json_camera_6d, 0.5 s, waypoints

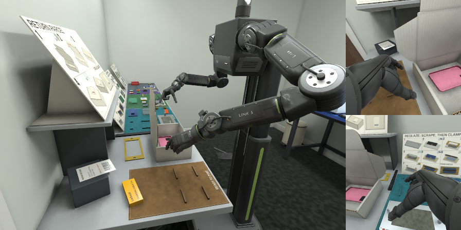R -30 -84 1121, 1 93 -36, -100 0 -5, 61, tips 13 -11 103, 13 89 104, 5 37 63, -8 34 56, -18 33 50. L 15 127 721, -19 58 79, 96 -7 29, 45, tips 13 0 105, 13 -79 106, 5 -36 62, -8 -34 55, -18 -33 50. Base. Camera 1326, 2 -94 -35
{"right": {"position": [-0.030, -0.084, 1.121], "rotation": [0.046, -0.363, -0.931, -0.999, -0.003, -0.049], "gripper": 0.061, "thumb": [0.013, -0.011, 0.103], "index": [0.013, 0.089, 0.104], "middle": [0.005, 0.037, 0.063], "ring": [-0.008, 0.034, 0.056], "little": [-0.018, 0.033, 0.050]}, "left": {"position": [0.015, 0.127, 0.721], "rotation": [-0.221, -0.808, 0.546, 0.956, -0.069, 0.285], "gripper": 0.045, "thumb": [0.013, 0.000, 0.105], "index": [0.013, -0.079, 0.106], "middle": [0.005, -0.036, 0.062], "ring": [-0.008, -0.034, 0.055], "little": [-0.018, -0.033, 0.050]}, "base": [0.000, 0.000, 0.000]}

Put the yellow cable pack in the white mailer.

{"right": {"position": [-0.031, -0.084, 1.120], "rotation": [0.046, -0.363, -0.931, -0.999, -0.003, -0.048], "gripper": 0.061, "thumb": [0.013, -0.010, 0.103], "index": [0.014, 0.089, 0.104], "middle": [0.005, 0.037, 0.063], "ring": [-0.008, 0.034, 0.056], "little": [-0.018, 0.033, 0.050]}, "left": {"position": [-0.058, 0.192, 0.623], "rotation": [-0.320, -0.778, 0.541, 0.917, -0.110, 0.384], "gripper": 0.048, "thumb": [0.013, 0.002, 0.104], "index": [0.013, -0.080, 0.105], "middle": [0.005, -0.036, 0.063], "ring": [-0.008, -0.035, 0.055], "little": [-0.018, -0.032, 0.050]}, "base": [0.000, 0.000, 0.000]}
